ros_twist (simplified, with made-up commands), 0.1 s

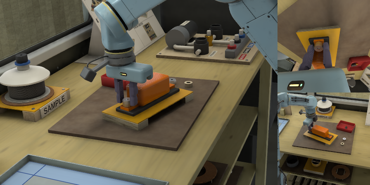R 567 -42 925, 1 0 -100, 99 -15 1, 27. Camera 96 807 1331, 42 -83 -38, -90 -43 -6

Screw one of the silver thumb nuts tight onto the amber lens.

twist: {linear: {x: -0.013, y: 0.012, z: -0.002}, angular: {x: 0.00, y: 0.00, z: 0.92}}
gripper: {position: 0.027}
